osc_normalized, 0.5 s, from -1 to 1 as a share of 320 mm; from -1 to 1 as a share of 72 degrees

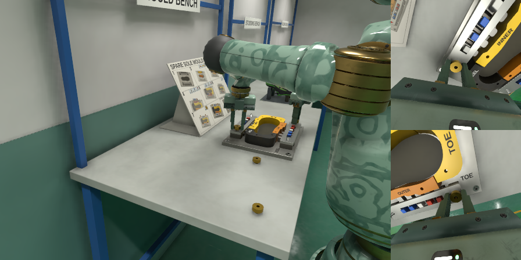R 414 -267 60, 0 0 -100, 23 -97 0, 26. L 523 -22 59, 0 0 -100, -80 -60 0, 26. Base. Camera -41 738 409, 67 -64 -37, -68 -73 3

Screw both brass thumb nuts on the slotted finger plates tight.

[0.000, 0.001, -0.001, 0.008, 0.005, -0.830, 1.00, -0.001, 0.000, -0.004, -0.003, -0.003, -0.830, 1.00, 0.000, 0.000, 0.000]
